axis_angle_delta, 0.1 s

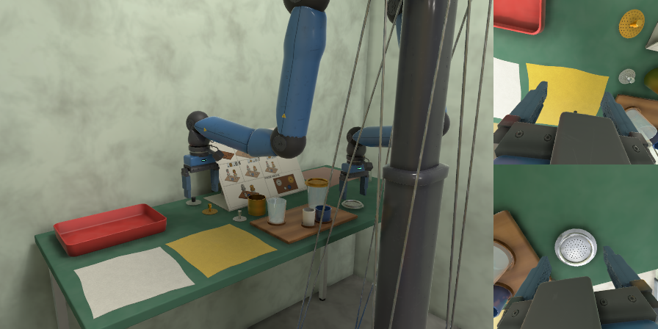R 254 -244 53, 0 0 -100, -18 -98 0, 90. L 424 328 144, 0 0 -100, -1 -100 0, 93. Base. Camera -635 949 552, 77 -59 -26, -61 -79 -1

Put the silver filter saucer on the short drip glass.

right position: 0.1 0.0 -0.9; gripper: 8.4
left position: 0.0 0.0 0.0
base: 0.0 0.0 0.0
